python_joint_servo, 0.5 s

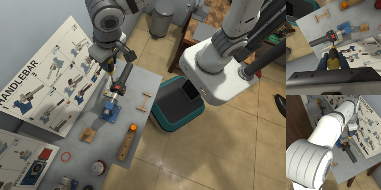R joints 12 20 96 -3 63 59, 573 -115 276, 0 -5 -100, 93 36 -2, 31. Torso joints 497. Camera 685 174 745, -30 -26 -92, -85 52 13
arm.servo_j([0.201, 0.355, 1.673, -0.053, 1.101, 1.024])
arm.gripper.move(0.031)
torso.move(0.497)

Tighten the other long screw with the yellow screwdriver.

arm.servo_j([0.205, 0.386, 1.630, -0.046, 1.179, 2.198])
arm.gripper.move(0.000)
